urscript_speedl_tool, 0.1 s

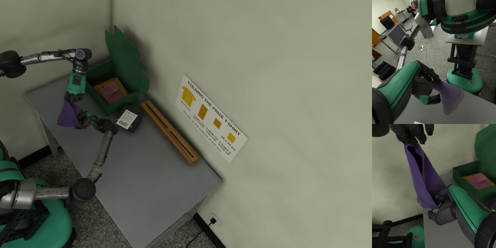R -291 1335 810, -73 66 -16, -21 0 98, 20, tips 16 31 123, 21 65 125, 4 67 125, -13 64 122, -27 66 109. L -316 1166 847, -24 97 0, -2 0 100, 0, tips 14 -52 120, 27 -51 125, 3 -57 125, -12 -49 122, -27 -50 109. Base. Camera 1534, 16 82 54, 98 -19 0

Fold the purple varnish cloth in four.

speedl(in_tool([0.000, 0.000, 0.000, 0.00, 0.00, 0.00]), a=5) # right
rq_move(211) # right
set_thumb([0.000, 0.000, 0.000]) # right
set_index([0.000, -0.011, 0.007]) # right
set_middle([0.000, -0.012, 0.000]) # right
set_ring([0.000, -0.017, 0.000]) # right
set_little([0.000, -0.014, 0.000]) # right
speedl(in_tool([0.000, 0.000, 0.000, 0.00, 0.00, 0.00]), a=5) # left
rq_move(255) # left
set_thumb([0.000, 0.000, 0.000]) # left
set_index([0.000, 0.000, 0.000]) # left
set_middle([0.000, 0.000, 0.000]) # left
set_ring([0.000, 0.000, 0.000]) # left
set_little([0.000, 0.000, 0.000]) # left
set_base([0.000, 0.000, 0.00])
